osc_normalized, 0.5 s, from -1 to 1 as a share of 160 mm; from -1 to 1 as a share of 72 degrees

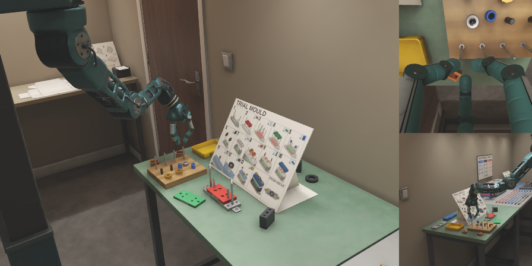R 532 285 117, -1 0 -100, -84 54 0, 19, tips 0 -18 152, 15 9 152, -15 9 152. Base. Camera -147 -954 746, 49 78 -39, 83 -55 -7

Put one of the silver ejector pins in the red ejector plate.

[0.038, -0.022, -0.083, 0.000, 0.000, 0.000, 0.74, 0.000, 0.000, 0.000, 0.000, 0.000, 0.000, 0.000, 0.000, 0.000, 0.000, 0.000, 0.000]
